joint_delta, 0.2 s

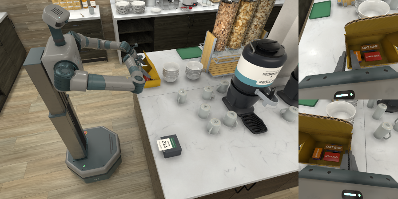R joints 72 1 -93 97 -149 94 97, 640 128 124, 65 1 -76, -1 -100 -1, 2. L joints 31 54 -38 123 -149 78 51, 637 342 125, 66 1 -75, 2 -100 1, 18. Torso joints 825. Base. Camera 361 -1134 1110, 16 70 -70, 98 -22 0

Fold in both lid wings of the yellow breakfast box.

R500499498501495503503501 L506524515541532524506500 B500500500
